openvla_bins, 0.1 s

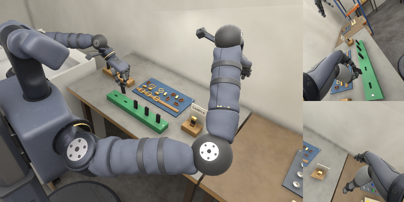R 266 -74 809, -3 75 66, 73 -43 53, 96, tips 15 -12 123, 21 106 124, 4 106 125, -13 107 122, -28 104 102. L -143 -82 1126, 9 81 57, -85 -24 47, 6, tips 15 -31 124, 16 -59 125, 6 -45 63, -11 -43 55, -22 -42 51. Base. Camera 802, 3 -75 -66

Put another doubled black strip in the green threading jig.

128 128 128 128 128 128 255 128 128 128 128 128 128 128 128 128 128 128 128 128 128 128 129 135 127 127 135 132 0 128 128 128 128 128 128 128 128 128 128 128 128 128 128 128 128 128 128
